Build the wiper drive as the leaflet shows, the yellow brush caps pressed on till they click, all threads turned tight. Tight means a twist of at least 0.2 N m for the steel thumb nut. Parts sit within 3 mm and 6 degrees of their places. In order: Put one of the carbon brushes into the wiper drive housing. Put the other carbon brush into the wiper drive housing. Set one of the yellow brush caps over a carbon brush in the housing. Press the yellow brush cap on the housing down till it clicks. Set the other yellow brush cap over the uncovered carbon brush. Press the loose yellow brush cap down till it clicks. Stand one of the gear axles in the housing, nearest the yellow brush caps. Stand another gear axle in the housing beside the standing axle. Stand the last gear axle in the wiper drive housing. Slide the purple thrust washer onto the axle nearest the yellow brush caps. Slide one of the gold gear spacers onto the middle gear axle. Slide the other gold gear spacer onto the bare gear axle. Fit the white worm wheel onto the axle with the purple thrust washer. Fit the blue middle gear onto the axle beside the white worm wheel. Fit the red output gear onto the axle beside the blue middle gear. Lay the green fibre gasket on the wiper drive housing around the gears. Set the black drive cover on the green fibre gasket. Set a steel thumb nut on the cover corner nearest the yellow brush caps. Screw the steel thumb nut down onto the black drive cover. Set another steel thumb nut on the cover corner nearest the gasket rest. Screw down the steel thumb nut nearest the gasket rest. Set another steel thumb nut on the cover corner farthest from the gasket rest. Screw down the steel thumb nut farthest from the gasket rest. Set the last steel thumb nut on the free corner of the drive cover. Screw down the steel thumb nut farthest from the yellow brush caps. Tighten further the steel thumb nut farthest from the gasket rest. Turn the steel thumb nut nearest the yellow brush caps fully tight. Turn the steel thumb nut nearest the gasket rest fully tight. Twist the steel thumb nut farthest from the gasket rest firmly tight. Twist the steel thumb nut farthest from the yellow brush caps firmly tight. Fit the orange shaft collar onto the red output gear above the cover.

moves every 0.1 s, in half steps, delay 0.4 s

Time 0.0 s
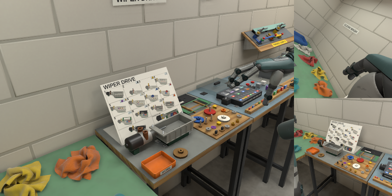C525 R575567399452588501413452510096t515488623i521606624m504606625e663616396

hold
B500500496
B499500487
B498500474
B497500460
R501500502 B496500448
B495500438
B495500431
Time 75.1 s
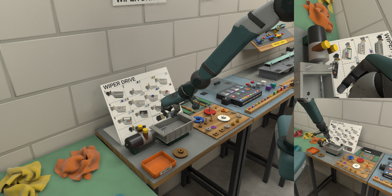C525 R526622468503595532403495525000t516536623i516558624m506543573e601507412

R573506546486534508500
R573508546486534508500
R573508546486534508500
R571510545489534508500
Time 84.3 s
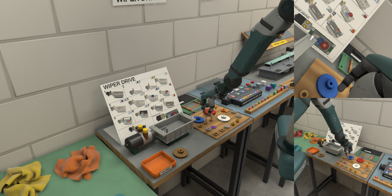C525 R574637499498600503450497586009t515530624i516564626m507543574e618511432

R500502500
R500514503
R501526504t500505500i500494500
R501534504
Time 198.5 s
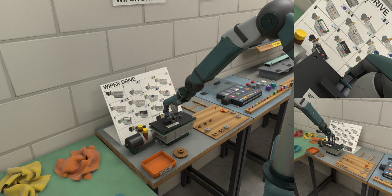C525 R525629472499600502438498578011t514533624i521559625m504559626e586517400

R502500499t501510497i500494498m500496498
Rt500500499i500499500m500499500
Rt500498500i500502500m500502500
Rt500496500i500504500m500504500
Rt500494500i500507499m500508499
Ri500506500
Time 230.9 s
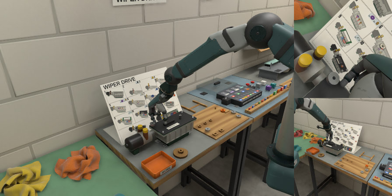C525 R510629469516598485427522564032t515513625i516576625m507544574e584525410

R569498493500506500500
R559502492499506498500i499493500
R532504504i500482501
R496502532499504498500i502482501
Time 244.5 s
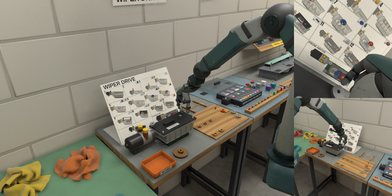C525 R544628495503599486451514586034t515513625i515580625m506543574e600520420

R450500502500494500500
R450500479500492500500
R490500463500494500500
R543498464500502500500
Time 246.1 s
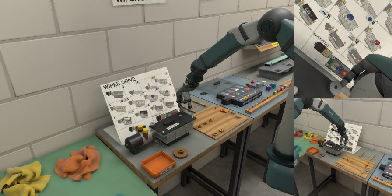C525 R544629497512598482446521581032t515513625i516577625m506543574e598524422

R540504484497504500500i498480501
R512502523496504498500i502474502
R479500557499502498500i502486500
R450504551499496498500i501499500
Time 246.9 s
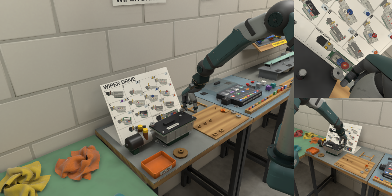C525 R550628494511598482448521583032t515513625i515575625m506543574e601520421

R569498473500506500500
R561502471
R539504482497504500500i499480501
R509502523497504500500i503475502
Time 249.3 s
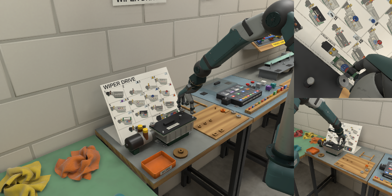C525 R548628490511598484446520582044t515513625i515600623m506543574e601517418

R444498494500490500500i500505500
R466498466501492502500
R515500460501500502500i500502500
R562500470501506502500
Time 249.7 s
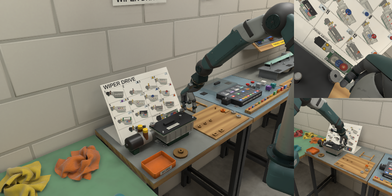C525 R549629496511598482448521583031t515513625i515575625m506543574e601521422

R567500474500506500500
R552502473i498486501
R524502503496504498500i501476502
R495500545499504498500i503480500
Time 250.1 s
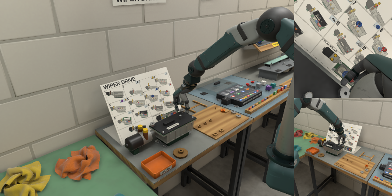C525 R543629492512598483444521580034t515513625i515581625m506543574e598521420

R463504558499500498500i501495500
R440504536500494500500i500503500
R444498494500492500500
R467496464500492500500i500504500
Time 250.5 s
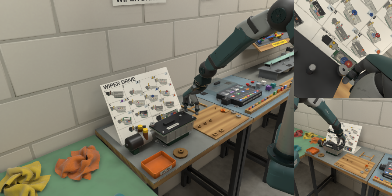C525 R552628489511598483447520582035t515513625i514581626m506543574e602516418

R515498460501498502500
R561500469501506502500
R567500474500508500500
R552504473i498486501
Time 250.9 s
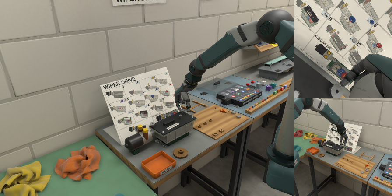C525 R543629496512598482445521581033t515513625i515578625m506543574e598524422

R526504501496504498500i500475502
R495500545499504498500i504479501
R464502560499500498500i501495500
R441504535500494500500i500503500
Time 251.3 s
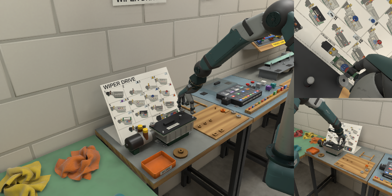C525 R547628490511598484445519581043t515513625i516598624m506543574e601517418

R444498494500490500500i500505500
R467496464501492502500i500504500
R515498460501498502500
R561500469500506500500
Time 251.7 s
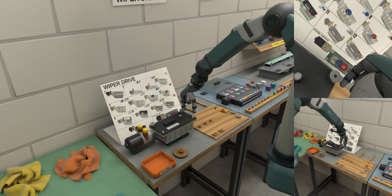C525 R549629496511598482448521582031t515513625i515575625m506543574e601521422

R567500474500508500500
R553504474i498486500
R526504501496504498500i500475502
R495500545499504498500i503478500
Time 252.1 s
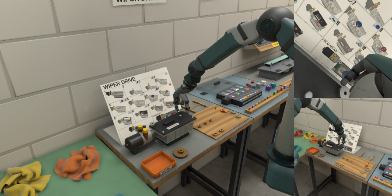C525 R543629492512598483444521580034t515513625i515581626m506543574e598521420

R463502558499500498500i501495500
R440502536500494500500i500503500
R444498494500490500500i500506501
R467498464500492500500
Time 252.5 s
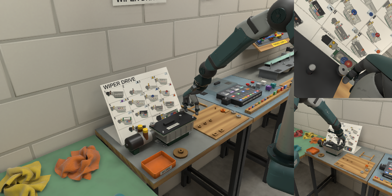C525 R553628489511598483447520582035t515513625i514582625m506543574e602516419

R515500460500498500500
R562500470501506502500
R567500474500508500500
R552502473i498486500
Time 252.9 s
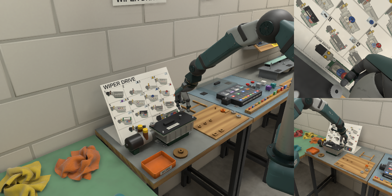C525 R543629496512598483445521581033t515513625i515579625m506543574e598524422

R524504503497504500500i501475501
R498500546499504498500i503480500
R491502556499504498500i501496500
R497502530i500503501
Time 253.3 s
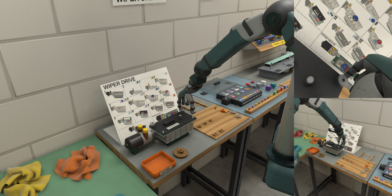C525 R549628490511598484446520582044t515513625i514600624m506543574e601517419

Ri500505501
Ri500504500
hold
hold
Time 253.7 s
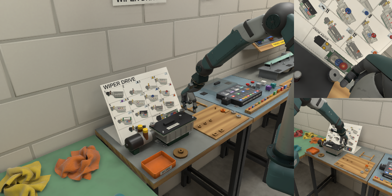C525 R551629494511598482448521583031t515513625i515575625m506543574e602520422

R468500503500496500500
R438500503501492502500
R441500486500490500500
R476500466500492500500
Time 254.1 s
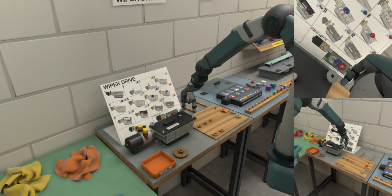C525 R551629496511598482448521583034t515513625i515580625m506543574e602521422

R528496460501500502500
R567498469501506502500
R563502475500506500500
R547504476i498483501
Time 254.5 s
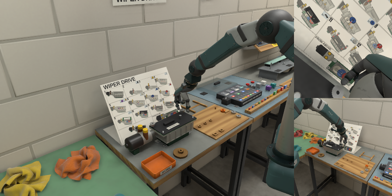C525 R542629496512598483445521581034t515513625i515580625m506543574e598524422

R519502509496504498500i502476502
R488500553499504498500i503483500
R458504557499500498500i501498500
R438502527500494500500i500504500
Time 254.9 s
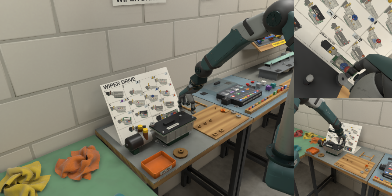C525 R549628490511598484446519582043t515513625i513599623m506543574e602517418

R447496484500490500500
R475498461i500503500
R526500464501500502500
R566500472501506502500i500501500
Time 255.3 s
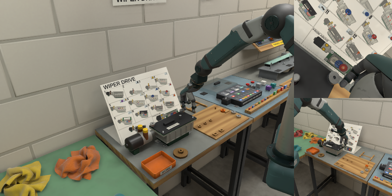C525 R550629495511598483448521583031t515513625i515574625m506543574e600522422

R566500472500506500500
R547502473i498485501
R517502510496504498500i502476502
R487500554499504498500i502484500
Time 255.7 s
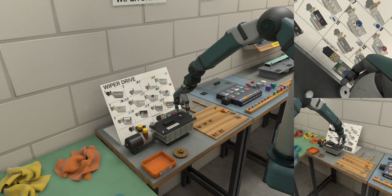C525 R543629492512598483444520580035t515513625i516582625m506543574e598521420

R458504557499500498500i501498500
R440502526500494500500i500504500
R447498484501490502500
R475498461503492500500i500503500
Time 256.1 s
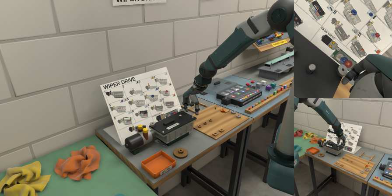C525 R553629488511598483446520582036t515513625i514583625m506543574e602516419

R526498464500500500500
R566498472500508500500
R565500473
R546504475i498484501
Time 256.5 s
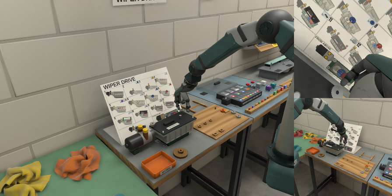C525 R542629495512598483445521581033t515513625i515579625m506543574e598524422

R519504509496504498500i502477501
R488500553499504498500i503484500
R458502557499498498500i501498500
R438502527500492500500i500504500
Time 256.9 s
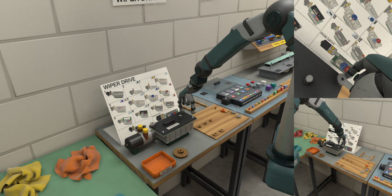C525 R550628490510598484446519582043t515513625i513598624m506543574e602517419

R447498484501492502500
R475498461501494502500
R526498461500500500500
R566500472500506500500
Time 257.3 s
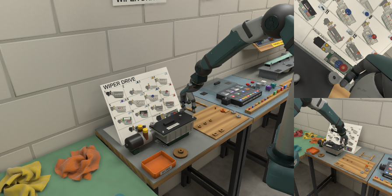C525 R548629496511598482447521582031t515513625i516575625m506543574e600522422

R565500473
R550504477497504500500i498485501
R525504511496506498500i498473502
R499504547i501466503
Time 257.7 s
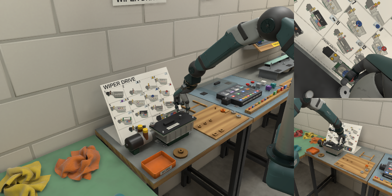C525 R543629491512598483444520580035t515513625i516583625m506543574e598521420

R461500552499498498500i502483500
R438502527500492500500i500501500
R446500487501492502500i500507500
R476498463501494502500i500507500
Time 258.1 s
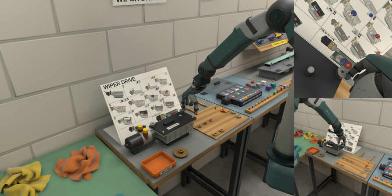C525 R552629490511598483447520582038t515513625i514587625m506543574e602517419

R525498463500500500500i500504500
R565500471500506500500
R566502472
R549502469i498484501
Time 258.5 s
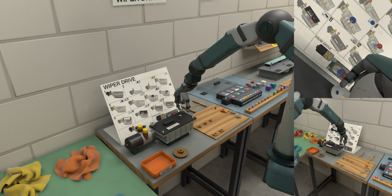C525 R542629496512598483445521581032t515513625i515576625m506543574e598524422

R535504477i496472502
R528504487496504498500i496461503
Ri497453502
Ri497448501
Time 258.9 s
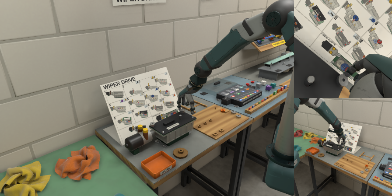C525 R548628489511598484445519581045t515513625i519603623m506543574e601517418

Ri498443498
R532504489i499440496
R540504498496506498500i500440495
R549502507494508499500
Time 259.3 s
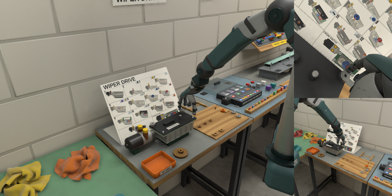C525 R549628488511598485445519581049t515513625i519610621m506543574e602515417

R546498516494510499500
R517488524i501488497
R491488529i497522506
R477494529499498498500i497528507
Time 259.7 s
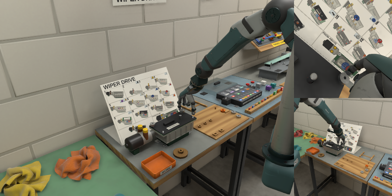C525 R548629489511598485445519582046t515513625i516603622m506543574e602515417

R484494516i499521504
R503490500501500502500i500510501
hold
R501500502
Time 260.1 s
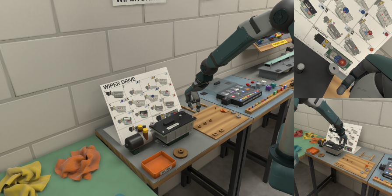C525 R555626492510598483449520584021t515513625i517553619m506544574e603517420

hold
hold
R505498497
R503498498
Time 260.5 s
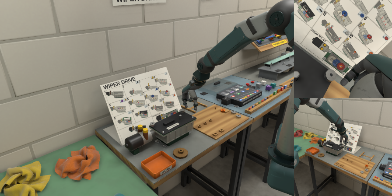C525 R552625494510598483449520583034t515513625i515580625m506544574e603518420

hold
hold
hold
R507502503500502500500
